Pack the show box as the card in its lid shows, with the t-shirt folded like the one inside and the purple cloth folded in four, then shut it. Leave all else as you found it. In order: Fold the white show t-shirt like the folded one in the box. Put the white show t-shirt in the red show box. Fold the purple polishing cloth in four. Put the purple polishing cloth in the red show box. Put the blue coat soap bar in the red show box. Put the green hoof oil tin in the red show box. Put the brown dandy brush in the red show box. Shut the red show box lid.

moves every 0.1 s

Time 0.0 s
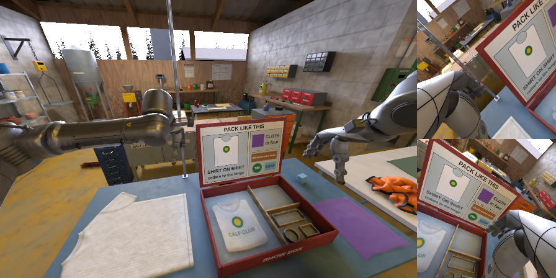C526 R585557333500600500503500600104t509490633i525612635m507613635r489613631e650543264 L472567368500600500497500400104t509510633i525388635m506387635r489387631e387533314 E501526

R499499499 L499499499
E510509
E536531
E569560
E598585
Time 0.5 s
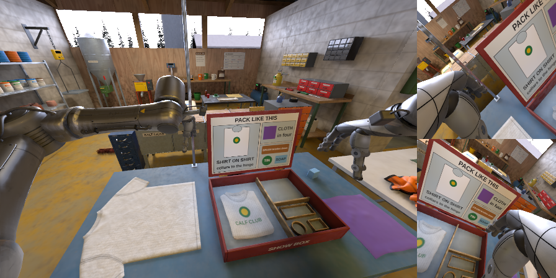C531 R596555324500600500514500599104t509490633i525612635m507613635r489613631e653541248 L488565372500600500486500401104t509510633i525388635m506387635r489387631e398531327 E508531

E609595
E600587
E571561
hold
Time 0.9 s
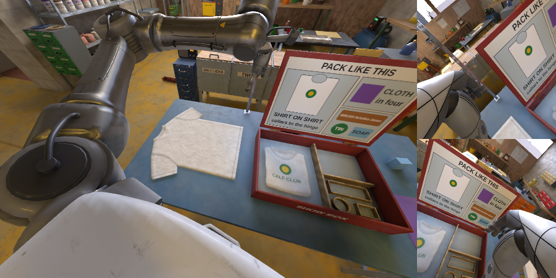C552 R628547283500600500553500585104t509490633i525612635m507613635r489613631e649534190 L548558370500600500447500415104t509510633i525388635m506387635r489387631e448523366 E532552

hold
hold
hold
hold
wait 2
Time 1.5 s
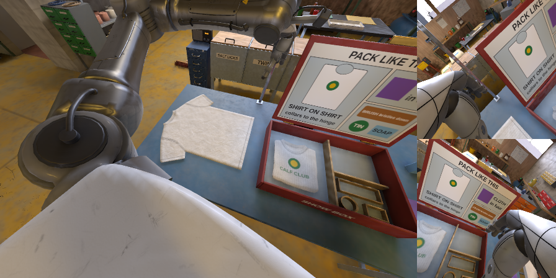C555 R630547276500600500558500582104t509490633i525612635m507613635r489613631e646533183 L556557368500600500442500418104t509510633i525388635m506387635r489387631e455523370 E535555

E490500
E468500
E436500
E403500
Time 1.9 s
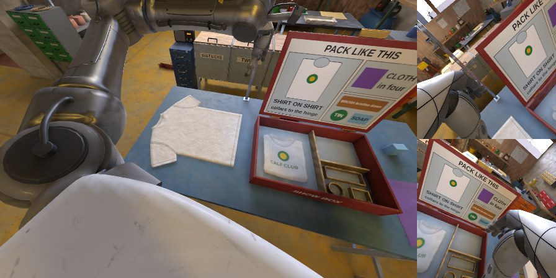C555 R625547289500600500549500587104t509490633i525612635m507613635r489613631e650533198 L542557373500600500451500413104t509510633i525388635m506387635r489387631e441523364 E529555

E374500
E354500
E344500
E345500
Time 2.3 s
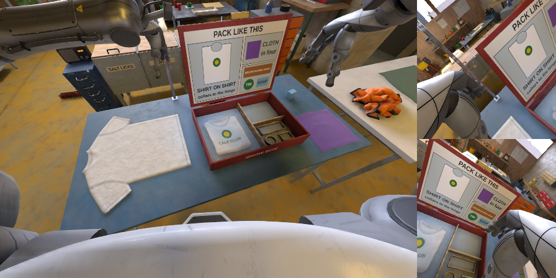C555 R576547347500600500495500600104t509490633i525612635m507613635r489613631e646533284 L461557374500600500505500400104t509510633i525388635m506387635r489387631e381523312 E497555

E357500
E379500
E410500
R500499498 E445500
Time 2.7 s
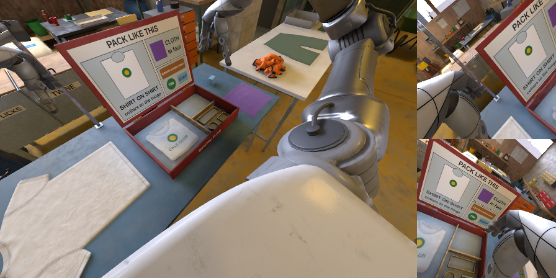C555 R506547370500600500443500582104t509490633i525612635m507613635r489613631e599533353 L394557333500600500557500418104t509510633i525388635m506387635r489387631e357523238 E465555

hold
hold
hold
hold
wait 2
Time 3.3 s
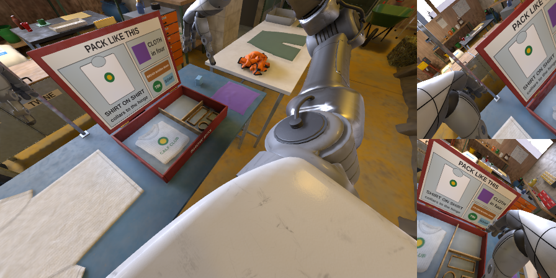C555 R493547370500600500436500577104t509490633i525612635m507613635r489613631e587533361 L385557322500600500564500423104t509510633i525388635m506387635r489387631e358523225 E460555

B500501501
B496507507
B490519517
B483533529
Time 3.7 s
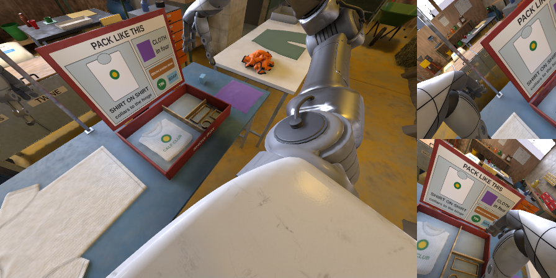C555 R493547369500600499436500577104t509490633i525612635m507613635r489613631e588533360 L384557321500600499564499423104t509510633i525388635m506387635r489387631e357522225 E460555

B477544539
B473551545
B472553546
B474550544
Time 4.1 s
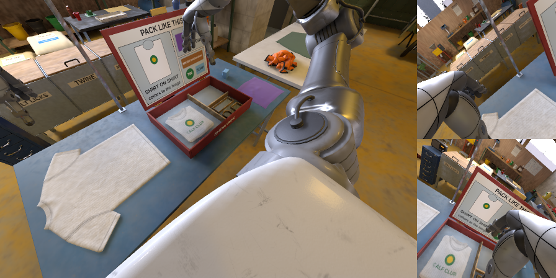C555 R493546370500600500436500577104t509490633i525612635m507613635r489613631e591533364 L385557322501600500564500423104t509510633i525388635m506387635r489387631e360523230 E460555

B478542538
B484530528
B491517517
hold
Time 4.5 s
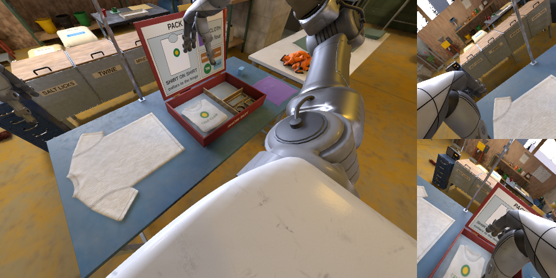C555 R493546371500600500436500577104t509490633i525612635m507613635r489613631e589533363 L385557323501600500564500423104t509510633i525388635m506387635r489387631e359523228 E460555

hold
hold
hold
hold
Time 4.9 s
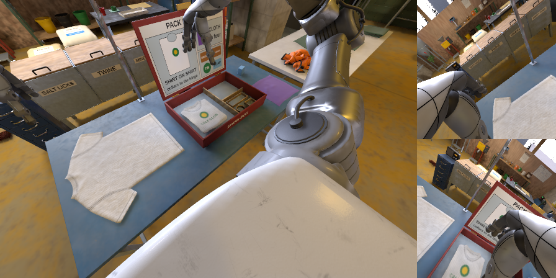C555 R493547370500600500436500577104t509490633i525612635m507613635r489613631e587533361 L385557322500600500564500423104t509510633i525388635m506387635r489387631e357523224 E460555

hold
hold
hold
hold
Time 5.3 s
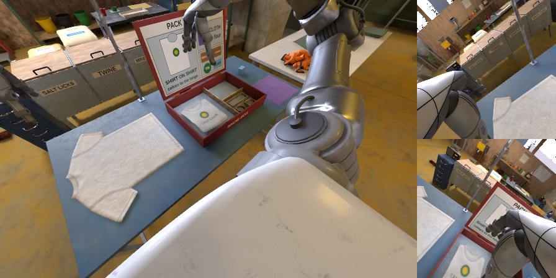C555 R493547370500600500436500577104t509490633i525612635m507613635r489613631e587533361 L385557322500600500564500423104t509510633i525388635m506387635r489387631e358523225 E460555

hold
E502499
E519494
E548485
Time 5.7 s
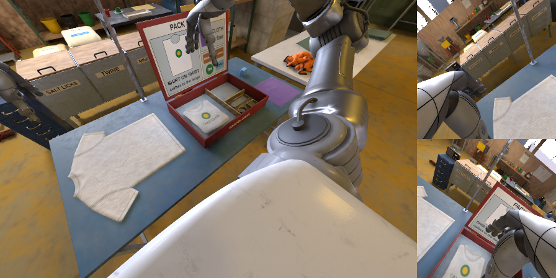C554 R498547370500600500439500579104t509490633i525612635m507613635r489613631e592533358 L388557326500600500561500421104t509510633i525388635m506387635r489387631e357523230 E462554

E582474
E608465
E619461
E611464
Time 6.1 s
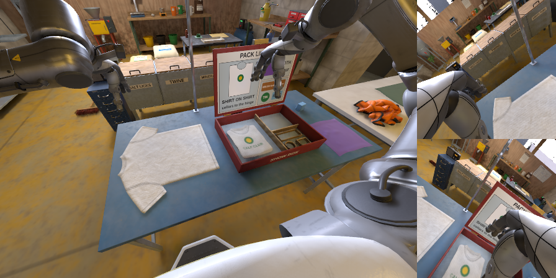C546 R555549356500600500477500597104t509490633i525612635m507613635r489613631e635535306 L437559362500600500523500403104t509510633i525388635m506387635r489387631e369525287 E487546

E585472
hold
hold
hold
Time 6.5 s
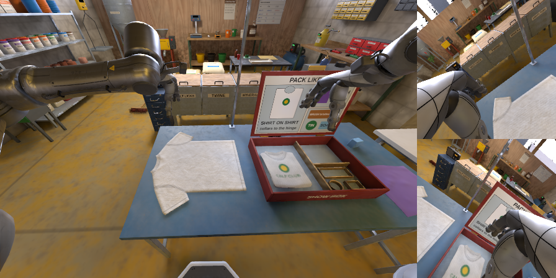C542 R582551339500600500500500600104t509490633i525612635m507613635r489613631e649537272 L468561371500600500500500400104t509510633i525388635m506387635r489387631e385527314 E500542

hold
hold
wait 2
R489505503t500502501i500498501m500497500r500497500 L497505506t500497501i500503501m500503500r500503500
R477511508t501506501i500494501m500494500r500494500 L495512513t501494501i500506501m500506500r500506500
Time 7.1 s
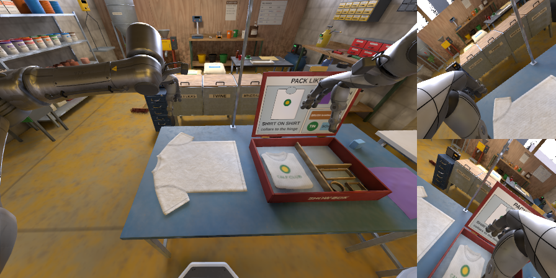C542 R581552339500600500500500600104t509491633i525612635m507612635r489612631e648538273 L468562373500600500500500400104t509509633i525388635m506388635r489388631e385527315 E500542

R466518515t501509500i500491500m500491500r500491500 L493519521t501491500i500509500m500509500r500509500
R461522518t502510500i500492499m500490500r500490500 L492522525t502490500i500510500m500510500r500510500
R459525519500499500500t502510500m500489500r500490500 L492524526t502491499i500509499m500511500r500511500
R461525519t502510500i500495499m500489500r500490500 L492524524t502491500i500509500m500511500r500511500
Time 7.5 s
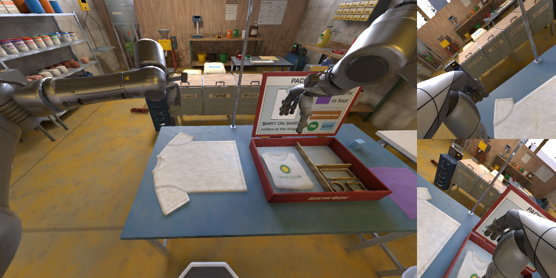C542 R566561346500600499500501600081t511503634i525600635m506600635r489600631e640543290 L466571382500600499500499400080t511497634i525401636m506400635r489400631e386533316 E500542

R464525519t502510500i500493500m500489500r500489500 L493524523501499500500t502490500i500510500m500511500r500510500
R466526520t502510500i500490500m500489500r500489500 L493524523t502490500i500511500m500511500r500510500
R469527521t502509500i500490500m500495500r500494500 L493525523t500499500i500501500m500502500r500505500
R473527522501499500500t501504500i500494500m500495500r500495500e476522523 L493526523t500490500i500505500m500503500r500506500e505515506
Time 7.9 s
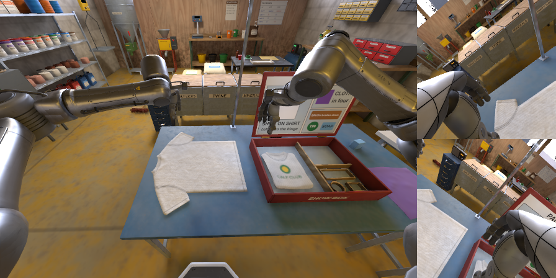C542 R552572356500600499499501600057t513515634i525589635m506587635r489587631e630550303 L463581393500600499501499400058t512487634i525412636m506413635r489412631e388540318 E500542

R476528523t500503500i500495500m500496500r500496500 L494527523t500500501i500502500r500501500e507515506
R480529523t500499500i500499500m500499500r500497500 L495526522t500497500i500505500m500505500r500503500e509515506
R485530524t500509499i500494499m500498499 L494526522t500495500i500503500m500502500r500502500
R489529524t500500501i500499500m500499500 L494526521501499500500t502479497i499511499m500505499
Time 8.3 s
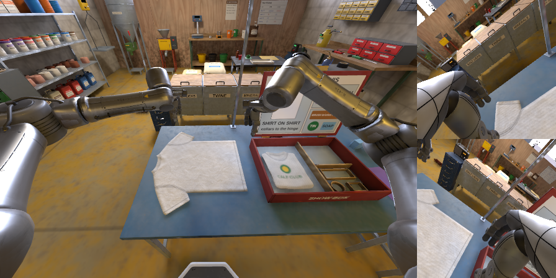C542 R543584366501600499498501600050t513518634i525585635m506584635r489584631e621558310 L461592403500600499501499400051t513483634i525416636m506416635r489415631e391545320 E500542

R492530525t500504500i500498500m500498500 L495526520t500499500i500501500m500501500
R494531527t500498500m500500501 L495527520t499505500
R495532529t500499500 L495528520
R495532530 L495528520
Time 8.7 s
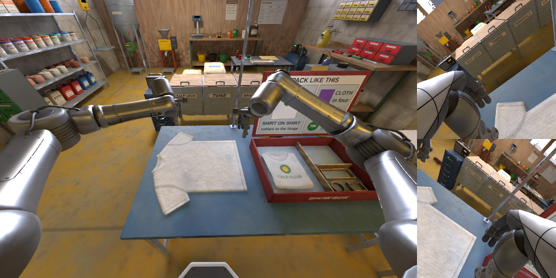C542 R540597377501600499498501600047t514520634i525583635m506583636r489584631e616565313 L459604412500600499501499400047t513481634i525417636m506417635r489416631e396552322 E500542

R496533531 L495528519
R497534531e484520504 L496528518e516515506
R498535531e483521504 L496528517e517515506
R498535531e482519504 L496529517e519517506
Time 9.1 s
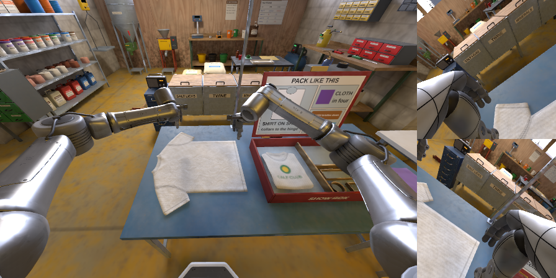C542 R538610389501600499498501600048t513519634i525583635m506583636r489584631e609572315 L457615419500600499501499400049t513482634i525417636m506417635r489416631e401559324 E500542

R499536530e481517505 L496530517e521519506
R500536529e481516505 L496529517e523518505
R501537527e480517504 L496531516e524519505
R501537526 L497531515e527518505
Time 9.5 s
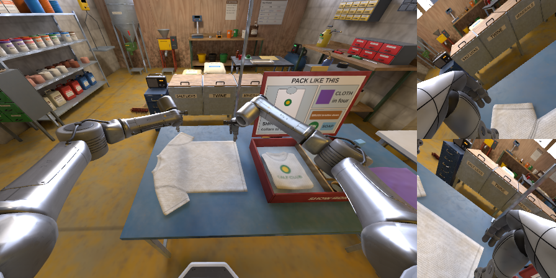C542 R537627403501600499498501600048t513519634i525583635m506583636r489584631e601578317 L455630427500600499501499400049t513482634i525417636m506417635r489416631e409566326 E500542

R501539524 L497531515e531518505
R502538521 L497530514
R502532517 L498525511
R503523512 L499518507
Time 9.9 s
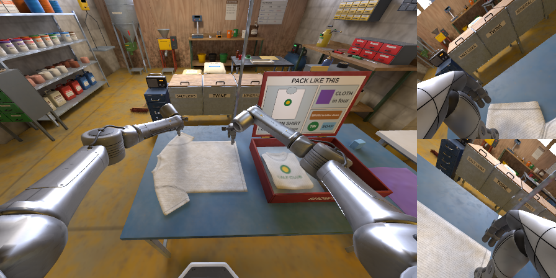C542 R537641411501600499498501600048t513519634i525583635m506583636r489584631e593584319 L454642433500600499501499400049t513482634i525417636m506417635r489416631e420573327 E500542

R503512506 L499508502
hold
hold
hold
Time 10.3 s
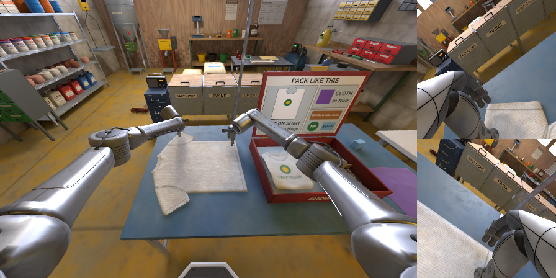C542 R537646414500600500498500600048t513519634i525583635m506583636r489584631e591585319 L454645435500600500501500400049t513482634i525417636m506417635r489416631e423574328 E500542

R500499499 L500499498
hold
hold
R500497498
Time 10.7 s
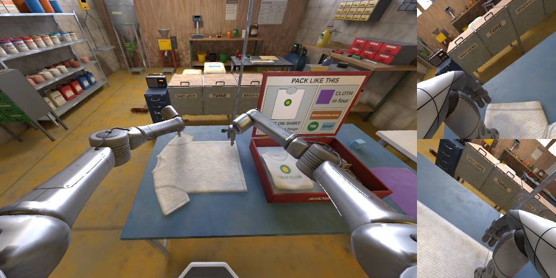C542 R537646414500600500498500600048t513519634i525583635m506583636r489584631e591585319 L454646435500600500501500400049t513482634i525417636m506417635r489416631e423574327 E500542

hold
hold
hold
R500506498502499500500 L501505497501499500500
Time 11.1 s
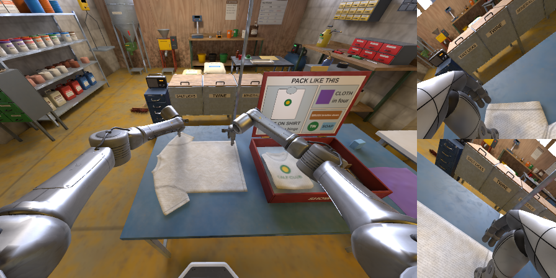C542 R537645414500600500498500600048t513519634i525583635m506583636r489584631e591585319 L454646435500600500501500400049t513482634i525417636m506417635r489416631e423574328 E500542

R500512497504499501500 L501511497502499500500
R500514497 L501513497502500499500
R500511498 L500510498
R500508499 L499507497
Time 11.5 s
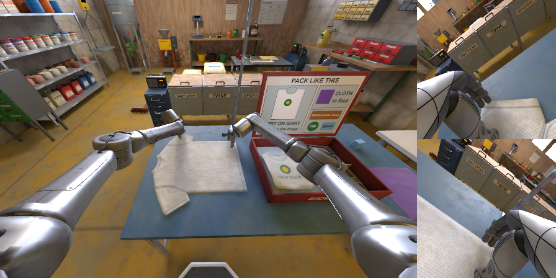C542 R537650413499600503498497600048t513519634i525583635m506583636r489584631e592588318 L454650435501600502502502400049t513482634i525417636m506417635r489416631e424578327 E500542

R500505499 L500505497
R500502499 L501502497
R500502498 L500501498
L500501498
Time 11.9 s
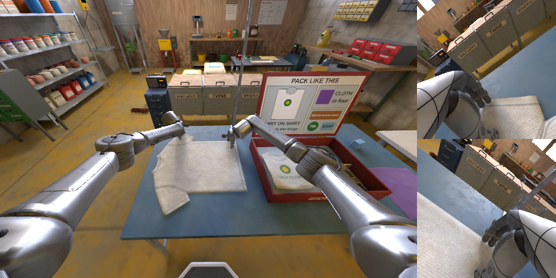C542 R537652414499600503498497600048t513519634i525583635m506583636r489584631e591588318 L454652435501600502502502400049t513481634i525417636m506417635r489416631e426579327 E500542

R500502499
hold
hold
R500502498t500501500i500499500m500497499r500498500 L500500497t500498500i500502500m500502500r500502500
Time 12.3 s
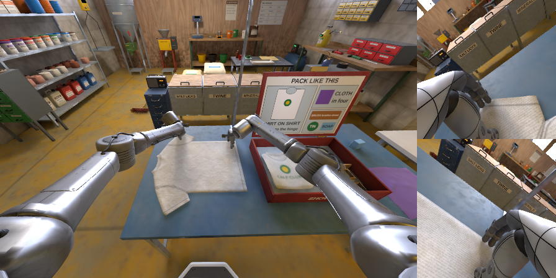C542 R537652414499600503498497600048t513519634i525583635m506583636r489584631e591588318 L454652435501600502502502400049t513481634i525417636m506417635r489416631e426579327 E500542

R500501496t501505500i500496500m500494499r500495500 L500500495t501495500i500505500m500505500r500505500
R500501495r500495500 L500501494i500505500r500505500
R500501496t501504500i500496500m500495500r500495500 L500500494t501496500i500505500m500505500r500505500
R500501496t501504500i500496500m500496500r500495500 L500500495t501497500i500506500m500505500r500505500
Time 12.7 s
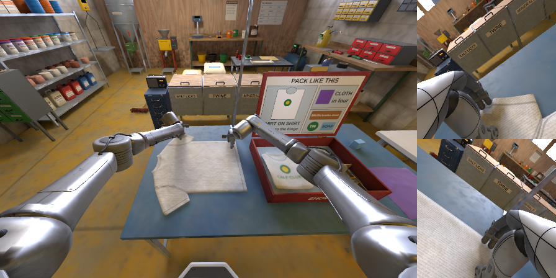C542 R537652413499600503498497600038t514523634i525579635m506577635r489578631e592588318 L454652434501600502502502400039t514477634i525422636m506422635r489422631e423579326 E500542

R500501496i500496500m500496500r500495500 L499501495t500497500i500506500m500505500r500505500
R500501495t501503500i500496500m500496500r500495500 L500501495t500497501i500506500m500505500r500505500
R500501495t501503500i500496500m500496500r500495500 L500501495t500497501i500506500m500505500r500505500
R500501496t500503500i500496500m500496500r500495500 L500501495t501497500i500506500m500505500r500505500
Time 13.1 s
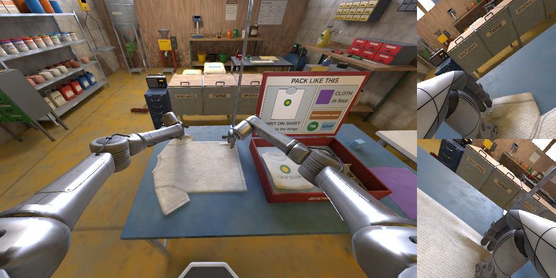C542 R537652411499600503498497600029t515528634i525574635m506572635r489572631e593589317 L454652433501600502502502400028t515473634i525429636m506428635r489428631e422579326 E500542

R500501496t500502500i500496500m500496500r500495500 L500501494t501495500i500506500m500505500r500505500
R500501496t500503500i500496500m500496500r500495500 L500501494t501495500i500506500m500505500r500505500
R500501495i500496500m500496500r500495500 L499501494i500506500m500505500r500505500
R500501495t500502501i500496500m500496500r500495500 L499501495t501496500i500506500m500505500r500505500
